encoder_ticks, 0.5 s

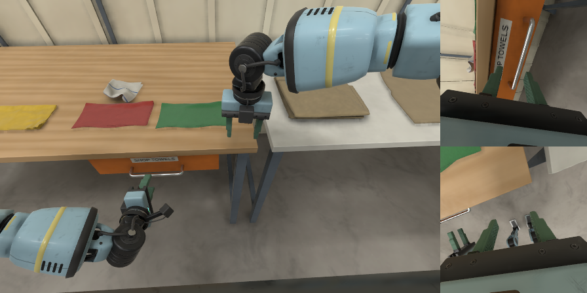R joints 131 17 -116 83 -72 71 68, 552 -83 930, 1 0 -100, -14 -99 0, 60. L joints 88 41 -121 112 -26 -80 30, 503 204 762, 93 1 -36, -36 0 -93, 40. Torso joints 421. Base. Head -3 50. Camera 183 -4 1324, 64 -3 -77, -5 -100 0
3533,2238,727,2989,1229,2858,2817,60,3045,2517,676,3327,1757,1139,2389,40,421,0,0,2048,2015,2622

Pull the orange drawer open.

3533,2263,732,3004,1216,2866,2720,60,2999,2489,671,3255,1663,1115,2440,40,421,0,0,2048,2015,2623
